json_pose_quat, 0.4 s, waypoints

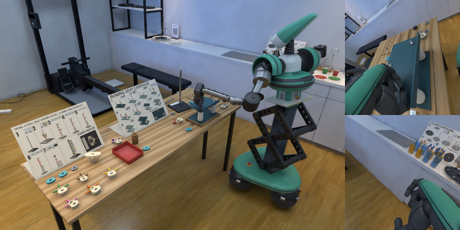R 546 -363 169, 27 22 -94, 64 -77 1, 34, tips 16 13 110, 15 80 110, 6 44 74, -10 40 66, -21 39 60. L 234 585 123, -1 0 -100, -78 62 0, 2, tips 18 -35 106, 18 -61 108, 6 -43 74, -10 -40 66, -22 -39 59. Base. Camera -1009 1512 940, 76 -43 -49, -49 -87 1
{"right": {"position": [0.546, -0.363, 0.169], "rotation": [0.057, -0.926, -0.334, -0.166], "gripper": 0.034, "thumb": [0.016, 0.013, 0.110], "index": [0.015, 0.080, 0.110], "middle": [0.006, 0.044, 0.074], "ring": [-0.010, 0.040, 0.066], "little": [-0.021, 0.039, 0.060]}, "left": {"position": [0.234, 0.585, 0.123], "rotation": [0.003, 0.435, -0.900, -0.001], "gripper": 0.002, "thumb": [0.018, -0.035, 0.106], "index": [0.018, -0.061, 0.108], "middle": [0.006, -0.043, 0.074], "ring": [-0.010, -0.040, 0.066], "little": [-0.022, -0.039, 0.059]}, "base": [0.000, 0.000, 0.000]}

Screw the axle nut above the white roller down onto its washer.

{"right": {"middle": [0.006, 0.044, 0.075], "ring": [-0.010, 0.040, 0.065], "little": [-0.021, 0.039, 0.059]}, "left": {"position": [0.236, 0.583, 0.123], "rotation": [0.001, 0.113, -0.994, 0.001], "gripper": 0.000, "thumb": [0.020, -0.052, 0.095], "index": [0.021, -0.044, 0.097], "middle": [0.006, -0.043, 0.070], "ring": [-0.010, -0.040, 0.062], "little": [-0.021, -0.039, 0.056]}}
